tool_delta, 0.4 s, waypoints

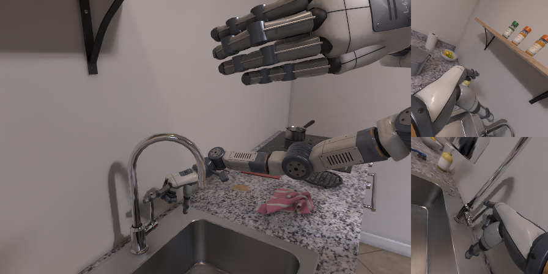R -118 448 728, -39 91 -15, -84 -42 -34, 80, tips 15 -12 123, 27 132 109, 5 34 94, -9 31 90, -19 33 83. L 58 -17 311, -71 29 64, 68 3 73, 96, tips 15 12 123, 21 -106 124, 4 -106 125, -13 -107 122, -28 -104 102. Camera 1455, 0 29 96, 100 1 0

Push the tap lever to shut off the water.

R519463453500501505499t500500500i500502498m500500500r500500500l502500500 L500501500
